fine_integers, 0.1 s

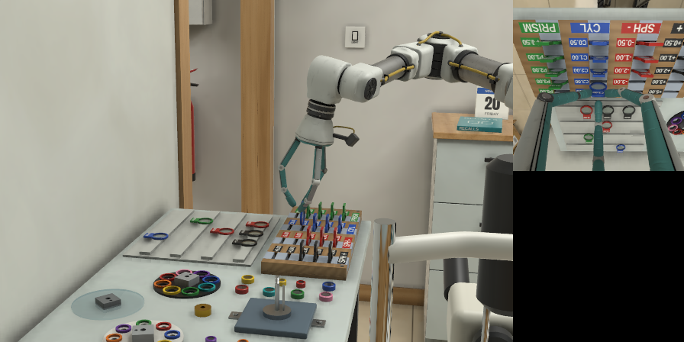R 577 -178 83, 21 1 -98, 43 90 10, 20, tips 0 -20 199, 16 9 199, -9 5 198. Base. Camera 244 1353 542, 26 -93 -24, -96 -27 0
57695,-17832,8272,6695,28618,877,1951,0,-1962,19931,1552,933,19947,-934,531,19818,0,0,0

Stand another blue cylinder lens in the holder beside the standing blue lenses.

57663,-17770,8248,6566,28587,960,442,0,-1547,19830,1149,322,19749,-925,535,19823,2,16,-1
